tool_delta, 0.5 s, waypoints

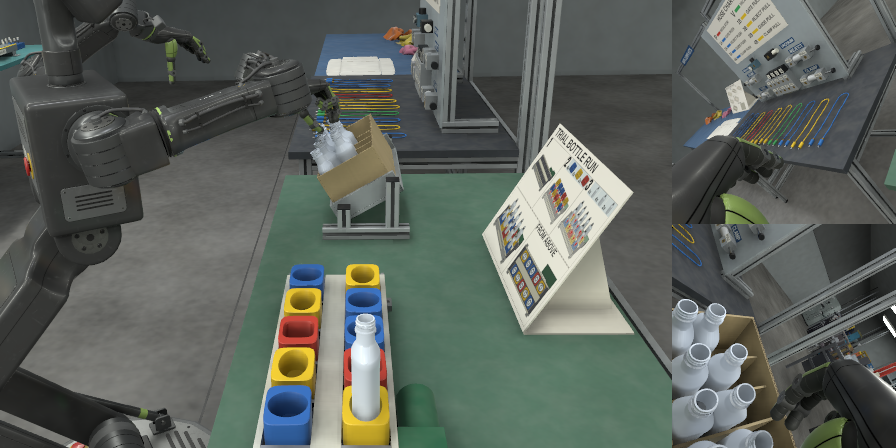R -31 411 1576, 50 87 -2, 63 -35 70, 32, tips 15 23 124, 24 71 126, 6 71 125, -10 40 66, -21 39 60. L -385 318 1786, 21 95 23, -63 31 -71, 96, tips 15 12 123, 21 -106 124, 4 -106 125, -13 -107 122, -28 -104 102. Base. Camera 654, -1 39 92, 100 2 0

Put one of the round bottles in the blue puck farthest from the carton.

R501503541499501501501t500500500i500501500r500500500l500500500 L500500500500500500500 B500500500
